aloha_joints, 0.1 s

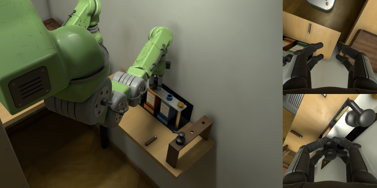R joints -24 36 17 46 138 121 122, 598 29 161, 1 0 -100, 77 64 0, 8, tips 19 -11 145, 18 14 145, -18 14 146, -18 -12 146. L joints 13 -19 66 71 105 165 20, 453 281 228, 0 0 -100, -31 95 0, 36, tips 19 26 146, 18 -25 147, -18 -25 147, -18 25 146. Torso joints 847. Base. Camera -161 -617 1089, 51 49 -71, 73 -69 5
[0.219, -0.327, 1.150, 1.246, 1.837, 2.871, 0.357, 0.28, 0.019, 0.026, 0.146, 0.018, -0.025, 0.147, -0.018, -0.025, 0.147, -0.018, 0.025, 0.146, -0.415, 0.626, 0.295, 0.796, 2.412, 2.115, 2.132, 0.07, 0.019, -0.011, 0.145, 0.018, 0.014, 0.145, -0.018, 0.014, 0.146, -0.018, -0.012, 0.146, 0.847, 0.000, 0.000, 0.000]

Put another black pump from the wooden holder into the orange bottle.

[0.219, -0.326, 1.150, 1.245, 1.837, 2.871, 0.357, 0.28, 0.019, 0.027, 0.146, 0.018, -0.026, 0.147, -0.018, -0.026, 0.147, -0.018, 0.025, 0.147, -0.415, 0.644, 0.258, 0.816, 2.405, 2.122, 2.438, 0.00, 0.017, 0.011, 0.133, 0.021, -0.017, 0.129, -0.015, -0.019, 0.127, -0.015, 0.020, 0.127, 0.847, 0.000, 0.000, 0.000]
